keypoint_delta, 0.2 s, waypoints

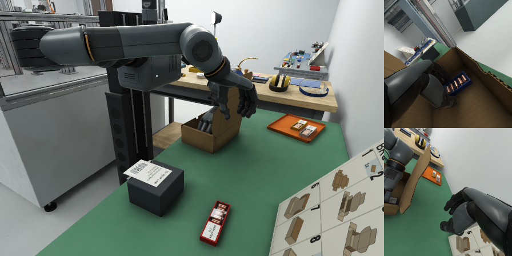R 127 221 551, 13 99 5, 90 -14 42, 28, tips 17 24 124, 26 69 125, 6 69 125, -15 69 121. L 72 430 788, -10 99 -12, 60 16 79, 47, tips 17 -17 124, 26 -78 125, 6 -82 125, -15 -78 121. Base. Camera 1275, 1 44 90, 100 -3 0

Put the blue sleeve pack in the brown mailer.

R500500500497502498505500501t500500500i500500500m500500500r500500500 L500501500502500503497499496t499501501i500500500m500502500r500500500 B500500500
